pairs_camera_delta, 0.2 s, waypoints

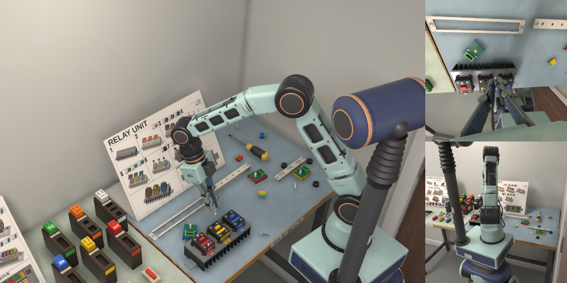R 3 201 1688, 30 83 47, 49 -56 67, 8. Base. Camera 1382, 4 -76 -65

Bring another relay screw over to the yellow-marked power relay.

position x=-8 y=+8 z=-19 rotation rx=-6.1 ry=+13.7 rz=+2.2 grip=-1
